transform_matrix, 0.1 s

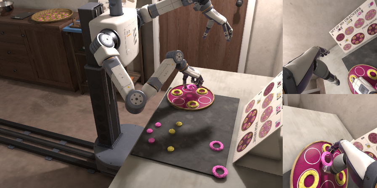R 493 -30 66, 0 0 -100, 87 49 0, 52, tips 15 12 125, 24 79 125, 6 79 125, -10 42 56, -22 42 51. L 599 -15 356, 0 0 -100, -100 0 0, 96, tips 15 12 123, 21 -106 124, 4 -106 125, -13 -107 122, -28 -104 102. Base. Camera 781 -1353 894, -35 76 -54, 92 38 -6
right matrix: -0.490 0.872 0.000 0.493 0.872 0.490 -0.002 -0.030 -0.002 -0.001 -1.000 0.066; gripper: 0.052; thumb: 0.015 0.012 0.125; index: 0.024 0.079 0.125; middle: 0.006 0.079 0.125; ring: -0.010 0.042 0.056; little: -0.022 0.042 0.051
left matrix: 0.001 -1.000 0.000 0.599 -1.000 -0.001 0.000 -0.015 0.000 0.000 -1.000 0.356; gripper: 0.096; thumb: 0.015 0.012 0.123; index: 0.021 -0.106 0.124; middle: 0.004 -0.106 0.125; ring: -0.013 -0.107 0.122; little: -0.028 -0.104 0.102
base: 0.000 0.000 0.000

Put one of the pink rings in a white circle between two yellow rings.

right matrix: -0.497 0.868 0.000 0.473 0.868 0.497 -0.002 0.001 -0.002 -0.001 -1.000 0.058; gripper: 0.037; thumb: 0.015 0.025 0.123; index: 0.023 0.074 0.125; middle: 0.006 0.073 0.124
